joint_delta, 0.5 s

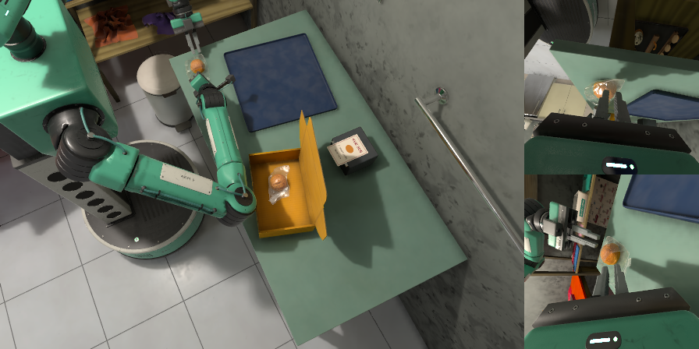R joints 54 33 -90 113 -113 22 47, 437 93 46, 6 89 -46, 46 -43 -78, 11. L joints 37 63 -57 114 99 -59 -59, 464 212 48, -4 -66 -75, 100 -5 0, 11. Torso joints 617. Base. Camera 305 -747 1187, 15 33 -93, 91 -41 0

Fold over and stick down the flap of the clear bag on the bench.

R460492551500508537664505 L501500500501500499501500 B500500500
